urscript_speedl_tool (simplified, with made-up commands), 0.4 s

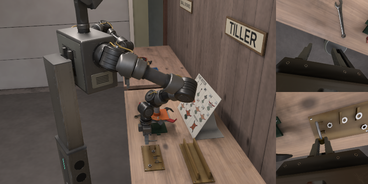R 14 925 1317, 0 100 0, 8 0 -100, 16. L -110 787 1839, 0 100 0, 22 0 -98, 64. Base. Camera 1808, -2 42 91, 100 4 0

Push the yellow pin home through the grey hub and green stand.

right: speedl(in_tool([-0.010, -0.183, -0.149, 0.00, 0.00, 0.00]), a=5)
right: rq_move(254)
left: speedl(in_tool([0.000, 0.000, 0.000, 0.00, 0.00, 0.00]), a=5)
left: rq_move(106)
set_base([0.000, 0.000, 0.000])
